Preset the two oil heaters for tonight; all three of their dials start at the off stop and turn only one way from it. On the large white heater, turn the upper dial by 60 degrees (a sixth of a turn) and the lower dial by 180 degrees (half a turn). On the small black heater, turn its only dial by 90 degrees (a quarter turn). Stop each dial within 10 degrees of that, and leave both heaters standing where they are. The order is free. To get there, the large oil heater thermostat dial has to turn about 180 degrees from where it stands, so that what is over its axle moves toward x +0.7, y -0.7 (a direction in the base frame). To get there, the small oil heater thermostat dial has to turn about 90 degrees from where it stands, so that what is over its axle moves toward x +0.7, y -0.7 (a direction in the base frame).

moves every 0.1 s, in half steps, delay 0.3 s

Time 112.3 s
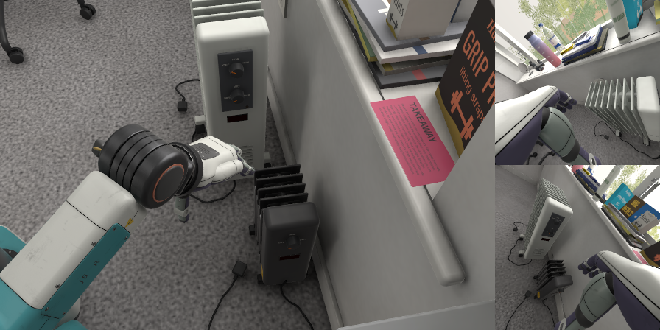C555 R485649340500600500557500582093t515490622i521603619m504605623r487605619l472601598e420616259 L439606467500600500443500418093t515510622i521397619m504395623r487394619l472398598e351581477

hold
R500506500e500518504 L500506500e510524502
R500520500e501550513 L501522502e518564507
R501536502498500501500e499572518 L503542503498500501500e526592510
R500546500e496576521 L501552502e531604511
R500548500e493574518 L500550500e530600509
R500544500e493566518 L499544498e529588507
R499540498e492562517 L499538498e528582505
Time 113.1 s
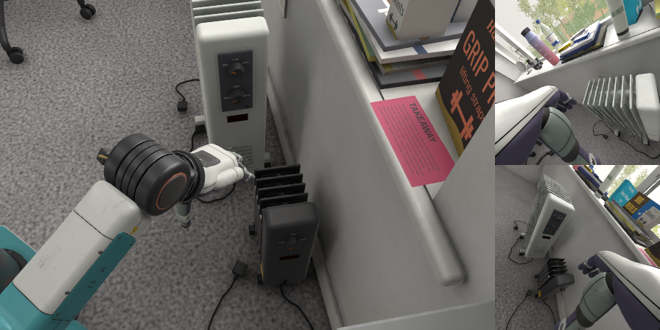C555 R485655341500600499557501582093t515490622i521603619m504605623r487605619l472601598e420625262 L440613468500600499443499418093t515510622i521397619m504395623r487394619l472398598e354593478

R499536498e492560517 L497534499e523564507
R499524498e496554517 L498520496e516536511
R497506499502500499500e498532510 L498502496502500499500
Re500510504 L498494496
hold
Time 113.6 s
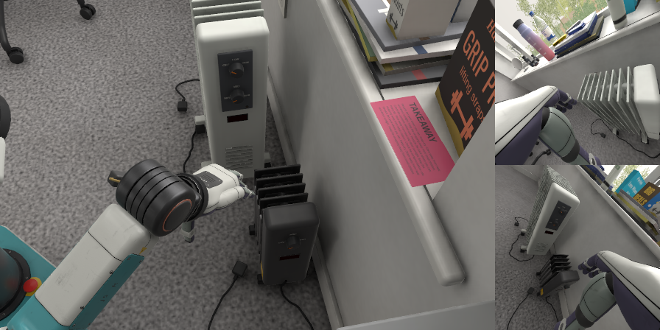C555 R485666340500600499557501582093t515490622i521603619m504605623r487605619l472601598e418644267 L440624468500600499443499418093t515510622i521397619m504395623r487394619l472398598e361617480

hold
hold
R500500500
Rr500498501
Ri501500500m501500500r500479503l501492504
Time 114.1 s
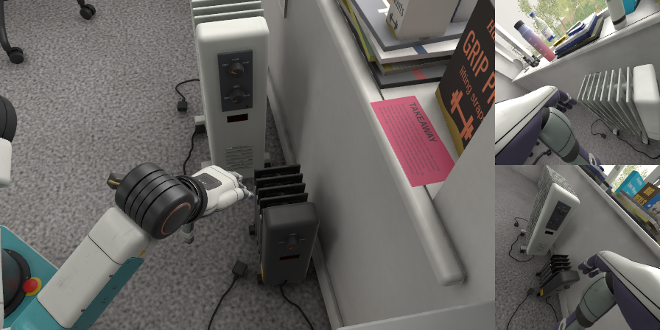C555 R485666340500600500557500582093t515490622i521603619m504605623r487605619l472601598e417648268 L439624467500600500443500418093t515510622i521397619m504395623r487394619l472398598e362618481

Ri502500500m502500500r500454495l502470507
Ri502500500r503437471l507443493
Rr504452462l509443472
Rr503474465
Rl504488480
hold
R502502499502500499500t500502500i500498501m500498500r500499496l502499494
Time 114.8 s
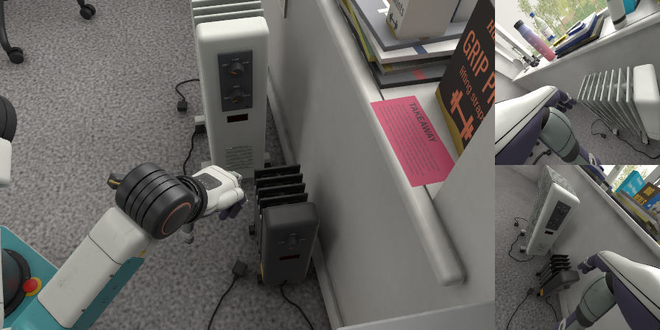C555 R485666340500600500557500582093t515490622i523603619m506605623r490540598l478546595e417648268 L440624467500600500443500418093t515510622i521397619m504395623r487394619l472398598e362618481

R506512499508502499500t500506500i500495502m500494500
R512522502515506500500t500509500i500493502m500491500
R520536502524510500500t500510500i500491502m500490500
R527548501530512500500t500510500i500490502m500490500
R529554502532512499500t500511500m500489500l501500500
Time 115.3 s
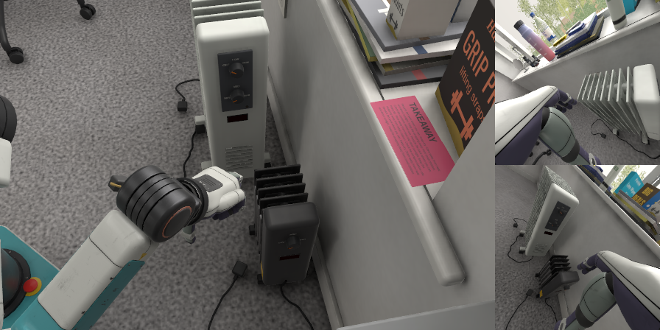C555 R486668340500600503558498582093t515493622i523601620m506603623r491532578l481533572e416649268 L439624467500600500443500418093t515510622i521397619m504395623r487394619l472398598e362618481

R530556504534512498500t500507500i500492501m501495500
R530560504534512498500t500502500m501495500
R532564503532512499500m500497500
R537566504532512499500t500501500
R540570507532514499500t500503500
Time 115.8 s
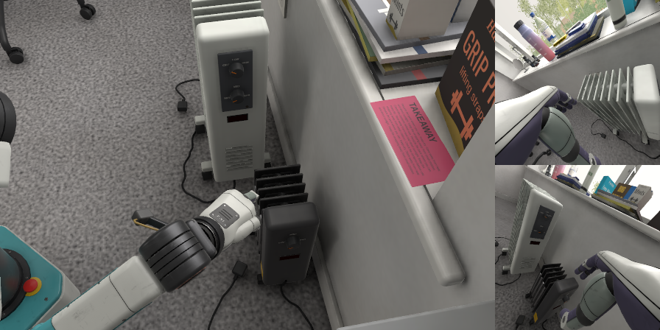C555 R493680342502596530566476572065t515508622i523588623m506587623r491532578l481532571e408663275 L439624467500600500443500418093t515510622i521397619m504395623r487394619l472398598e362618481

R541574508532514499500t500505499i500496500m500496499l501500499
R543578508534512498500t500501500i501500500m501500500l501500500
R545582509534512498500i500501500m500501500
R546584510532514499500
R547586512530514500500
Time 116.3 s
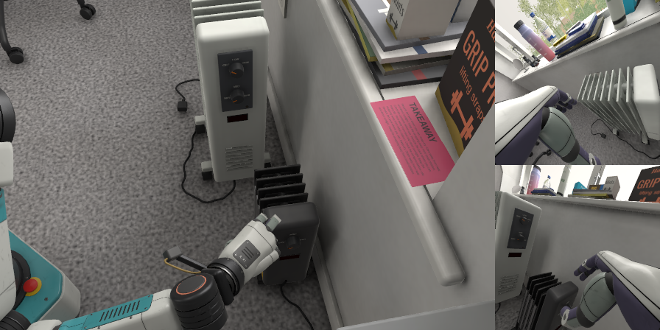C555 R503699345508582557573456552058t515511622i523584623m506584623r491532578l481532571e405680289 L439624467500600500443500418093t515510622i521397619m504395623r487394619l472398598e362618481

R549588512530512498500
R547588512532512499500
R544584511532514499500
R537576510530514500500
R530564509529512501500
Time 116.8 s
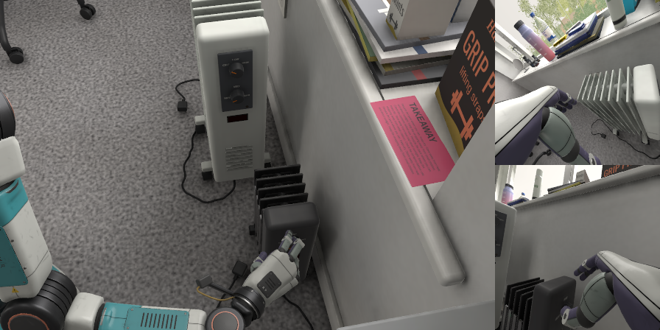C555 R517722349517560578577442528059t515510622i523585623m506584623r491532578l481532570e413694311 L439624467500600500443500418093t515510622i521397619m504395623r487394619l472398598e362618481

R518544507520508500500
R511524504511506500500
R502510499504502500500
R499504498501500502500
hold
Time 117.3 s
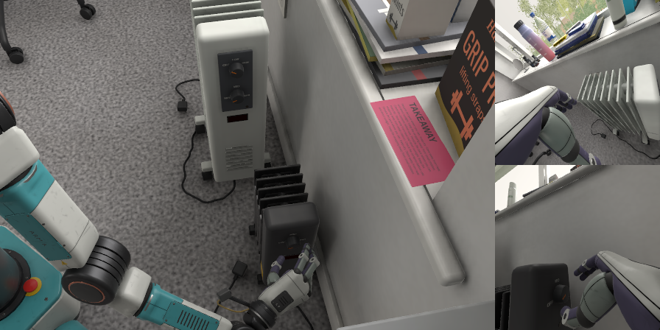C555 R526739352526536590578437502059t515510622i523585623m506585623r491532578l481532570e433695327 L440624467500600500443500418093t515510622i521397619m504395623r487394619l472398598e362618481

hold
R497498512500502500500t500503500i500498500m500498500
R493498525t500506500i500494500m500495500
R493500529t500509500i500491500m500491500
R495498524t500510500i500490500m500490500
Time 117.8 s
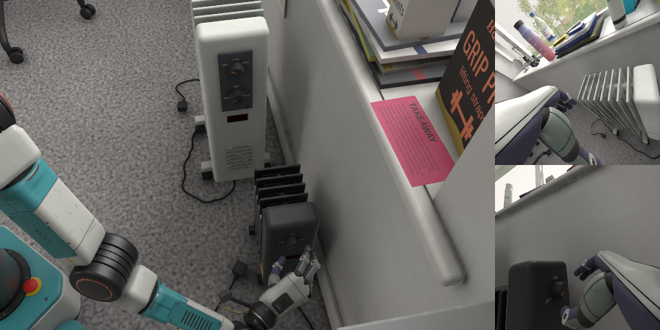C555 R527740352527534590578437500060t515510622i523585623m506585623r491532578l481532570e435695327 L440624467500600500443500418093t515510622i521397619m504395623r487394619l472398598e362618481

R497498519i500489500m500489500
R498498512t500505500i500489500m500489500
Rt500504500m500490500
Rt500505500i500495500m500495500
Rt500508500i500499500m500501500
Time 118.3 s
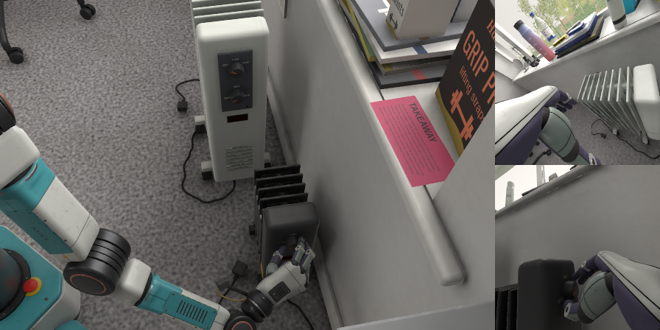C555 R526740359528534590578437499037t515521622i523573623m506573623r491532578l481532570e431697331 L440624467500600500443500418093t515510622i521397619m504395623r487394619l472398598e362618481

Rt501505498i500495499m500496498
Rt502516495i499489498m500489496r500499496l501500497
Rt503525489i498483495m499483493l502499496
Ri498484496r500499496
R498500501501500502500t504528489i497483495m499483493r500499496l502500496
R498500501500502509500m500484493r500499496l502500496
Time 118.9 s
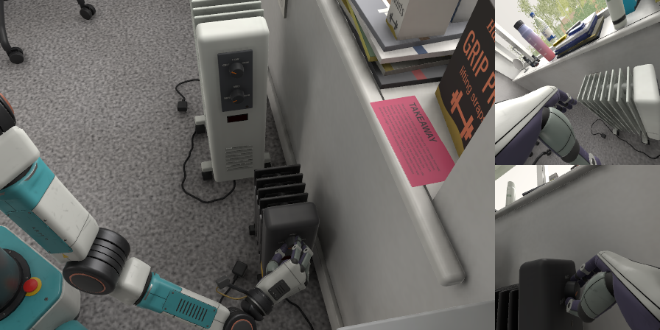C555 R526740359528534590578437499026t515526622i524566623m506566623r491531577l481532570e431697331 L440624467500600500443500418093t515510622i521397619m504395623r487394619l472398598e362618481

R500500500497500519500r500499496l501500496
R500498500495500528500r500499496l501499496
R501498502494500535500r500499496l501500496
R501498502494500537500r500499496l501500496
R501498502494500537500r500500496
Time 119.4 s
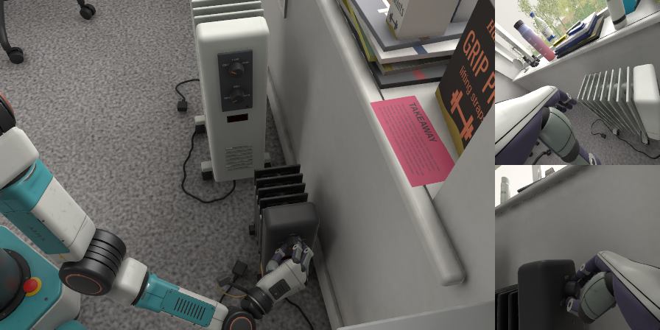C555 R526740359526536590582443499024t514526622i523565623m506565623r491530572l483531563e428698331 L439624467500600500443500418093t515510622i521397619m504395623r487394619l472398598e362618481

R501498502494500537500r500500496
R501500502494500537500
R501500502494500537500r500500496
R501498502494500537500
R501500502493500540500
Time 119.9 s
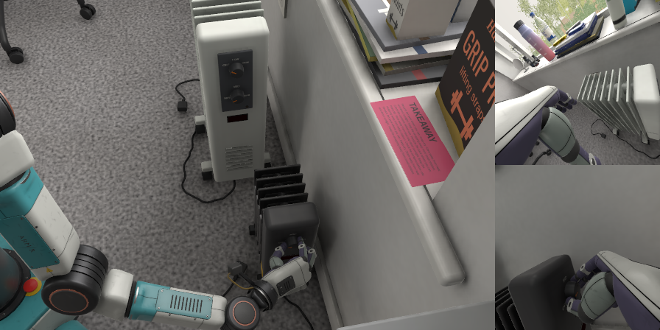C555 R526740359511547587596473502024t514526622i523565623m506565623r492529567l483531557e423697321 L440624467500600500443500418093t515510622i521397619m504395623r487394619l472398598e362618481

R501500502493500540500
R501500502494500537500
R501500502494500537500
R501500502493500538500e545462467
R501500502493500538500
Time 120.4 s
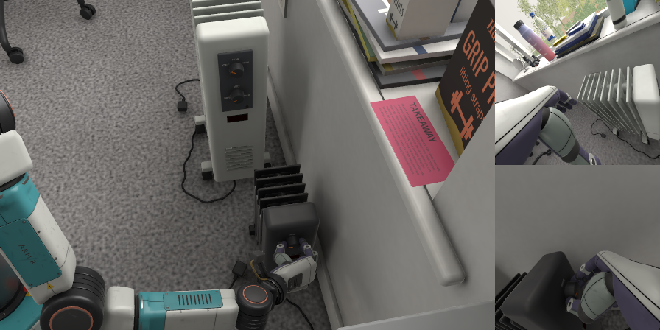C555 R526740359494552585600509502024t514526622i523565623m506565623r492528565l483531556e428690308 L440624467500600500443500418093t515510622i521397619m504395623r487394619l472398598e362618481

R501500502494500537500
R501500502495498539500
R501500502495498539500
R501500502493500538500
R501500502493500538500
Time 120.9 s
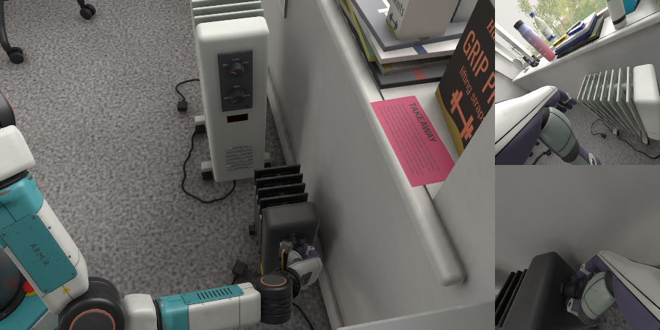C555 R527740359476551582591542500024t514526621i523565623m506565623r492528565l483531556e439681302 L440624467500600500443500418093t515510622i521397619m504395623r487394619l472398598e362618481

R501500502494500537500
R500500500496500530500
R498500501495498519500
R498498501498498510500
R498498501
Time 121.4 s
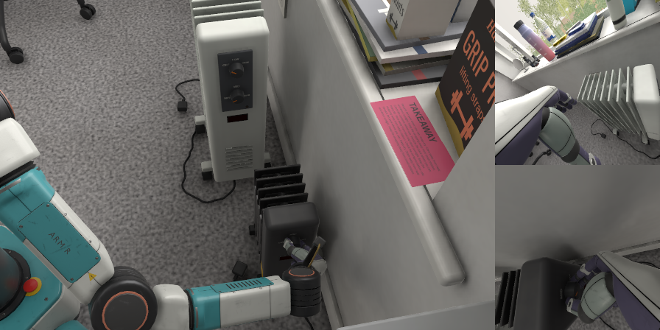C555 R527740359459543580571571498024t515526622i523565623m506565623r492528565l483531556e453674305 L440624467500600500443500418093t515510622i521397619m504395623r487394619l472398598e362618481

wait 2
R497498499t502514496i499491498m500492497r500500499l500500501
R498498494t499500500i500499500m500499500r500500501l500500501
R500498489t500499500i500501500m500501500r499500500l501500500
R501498482r500500499l501500500
R503498477t500499500i499500500m500501500r500500499
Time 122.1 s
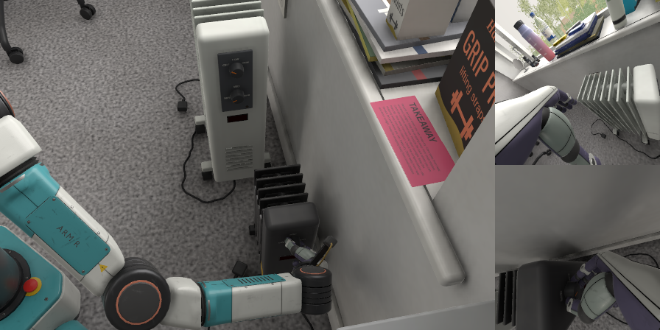C555 R527740359455541579564577497024t515526622i524566623m506566623r492528565l483531556e456673308 L440624467500600500443500418093t515510622i521397619m504395623r487394619l472398598e362618481

R504496474i499500500m500502500
R506496469t500495500i500505500m500505500r500501500l500500501
R506498465500502500500t500493500i500509500m500508500r500500503l499500505
R503496466493512499500t500491500i500511500m500511500r499502506l500499507
R500490470488522497500t500490500i500511500m500511500r499502506l499501507
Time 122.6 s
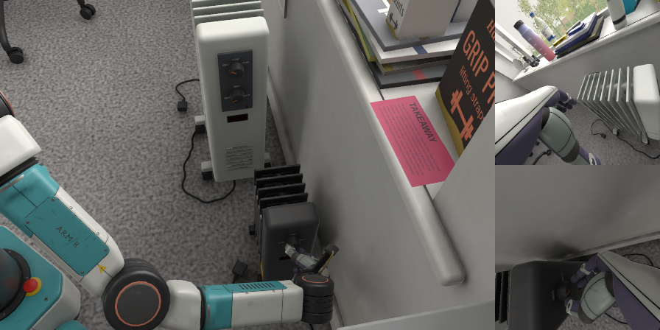C555 R527740355455541579564577497028t515525622i523567623m506567623r492528565l484531556e457672307 L440624467500600500443500418093t515510622i521397619m504395623r487394619l472398598e362618481

R498476475485526491500t500492500i500509499m500509499r500502505l500501504
R495462483485528487500r500501503l500500503
R488444498486526482500i500502500m500503500r500501503l500500505
R481430517486522478500r500501503l500501502
R473420538491516474500l500501502
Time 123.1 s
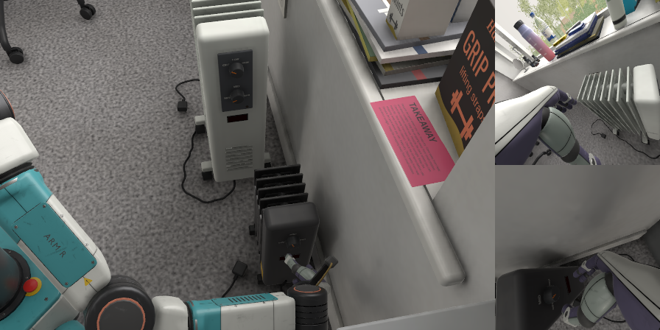C555 R528738346467548581565574482055t515512622i523582623m506582623r491531573l482531564e451670297 L440624467500600500443500418093t515510622i521397619m504395623r487394619l472398598e362618481

R467418554494510472500r500500502l500501502
R463422564498502470500l500501504
R463426571502498469500
R462434573504494470500
R461440576504490470500
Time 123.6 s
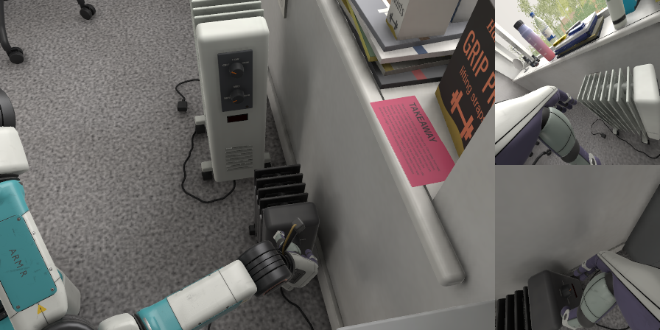C555 R524720352494562578574555462059t515511622i523584623m506585623r492532577l482532568e438663282 L440624467500600500443500418093t515510622i521397619m504395623r487394619l472398598e362618481

R460446579506486469500
R460450579508486468500e480532520
R461456576511484469500
R465462574511484471500
R468468571511484471500
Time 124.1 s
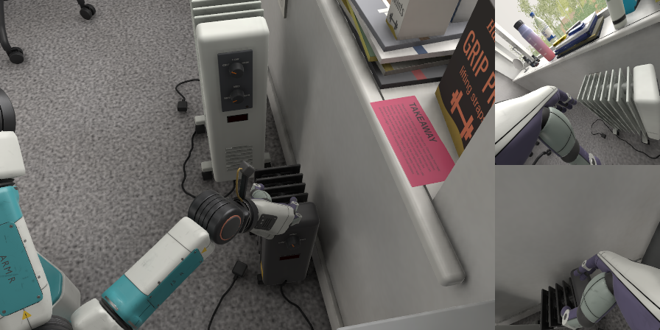C555 R514702372507560580589532468059t515511622i523584623m506585623r491532578l482532570e429670284 L440624467500600500443500418093t515510622i521397619m504395623r487394619l472398598e362618481

R469470568513482470500
R471474563514482472500
R474478561514482472500
R477482558514482472500
R479484557517482473500
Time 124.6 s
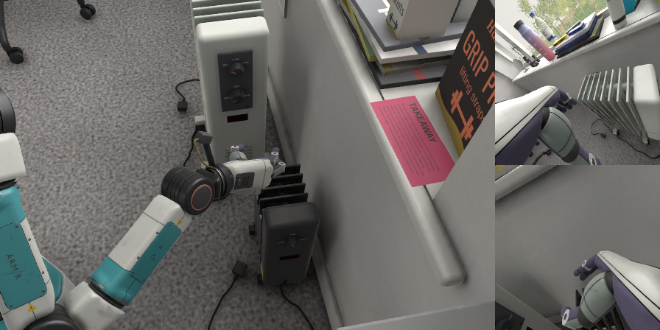C555 R505692393510549587599507485059t515511622i523584623m506585623r491532578l482532570e424680292 L440624467500600500443500418093t515510622i521397619m504395623r487394619l472398598e363618481

R482486554517482473500
R483486551517484473500
R487488549517484475500
R488490547519482474500
R491492543519482474500
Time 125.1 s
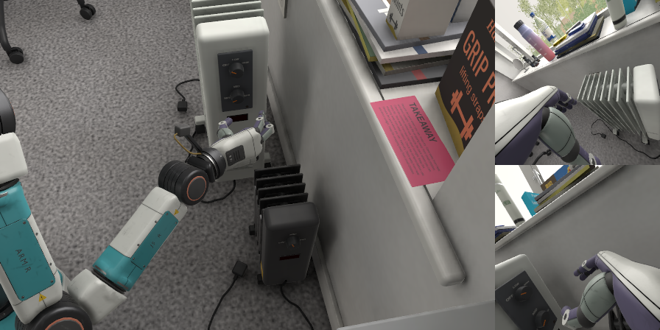C555 R499686409506534594598481501059t515511622i523584623m506585623r491532578l482532570e423686299 L440624467500600500443500418093t515510622i521397619m504395623r487394619l472398598e363618481

R494492542520484476500
R498494540520484476500
R497494538520482476500
R500494535520484476500
R502496530519486479500
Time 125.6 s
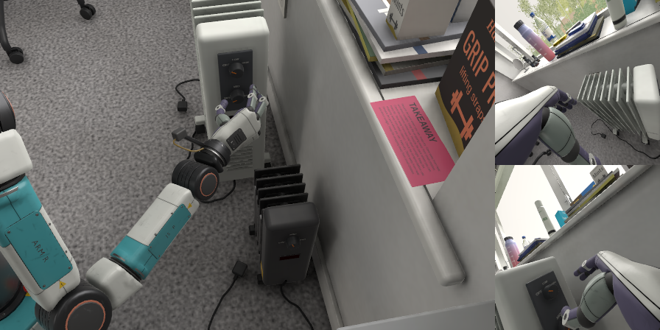C555 R495683422497517599590457510059t515511622i523584623m506585623r491532578l482532570e429689307 L440624467500600500443500418093t515510622i521397619m504395623r487394619l472398598e363618481

R502498521515488485500
R501498513509492490500
R501498506504496494500
Re497504508
hold
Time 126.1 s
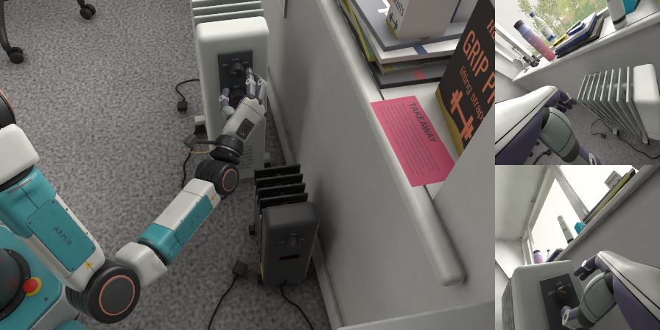C555 R495682431485501599577438513059t515511622i523584623m506585623r491532578l482532570e439689316 L440624467500600500443500418093t515510622i521397619m504395623r487394619l472398598e362618481

hold
R497498512t500501500i500501500m500498500
R493498525t500504500i500498500m500495500
R493498529t500508500i500494500m500492500
R493498525t500510500i500491500m500490500
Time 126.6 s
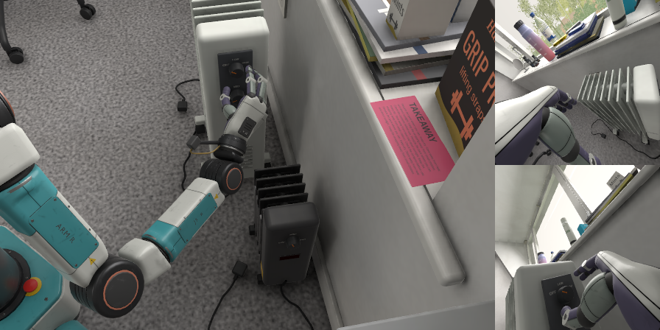C555 R495682432483500599575436513059t515511622i523584623m506585623r491532578l482532570e440690318 L440624467500600500443500418093t515510622i521397619m504395623r487394619l472398598e362618481

R495498519t500508500i500492500m500489500
R498500512t500506500i500493500m500489500
R500500504t500504500i500493500m500489500
Rt500504500i500491500m500495500
Rt500506500i500492499m500500499
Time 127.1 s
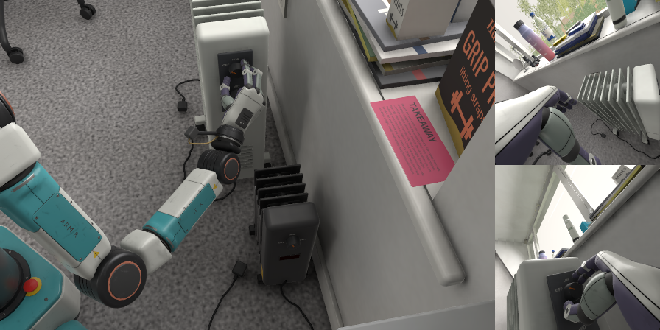C555 R494682438483500599575436513040t515520622i523576623m506573623r491532578l482532570e440691323 L440624467500600500443500418093t515510622i521397619m504395623r487394619l472398598e362618481

Ri500493499m500501499
Rt500500499i500497500m500496499
Rt501510497i499491499m500490498r500499497l501500499
Rt502521492i498485497m499485495r500499496l501499496
R498498501499500503500t503529489i498482495m499482493r500499496
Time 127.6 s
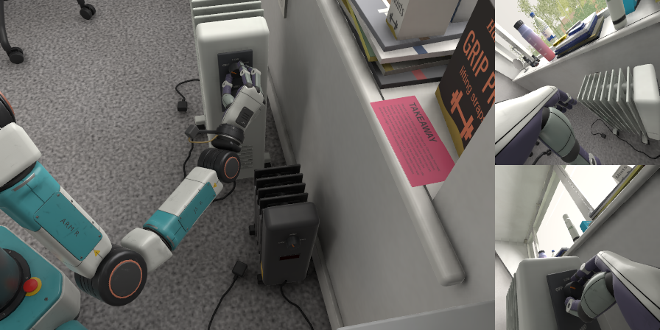C555 R494682439483500599575436513027t515526622i524567623m506568623r491532578l482532570e440692324 L440624467500600500443500418093t515510622i521397619m504395623r487394619l472398598e362618481

R498500501497500514500r500499496l502499496
R497500499495500528500m500484493r500499496l502500496
R497500499490500548500r500499496l501500496
R498500501489500564500t506528488i497485496r500499496l501499496
R498500501487500571500r500499496l500499496
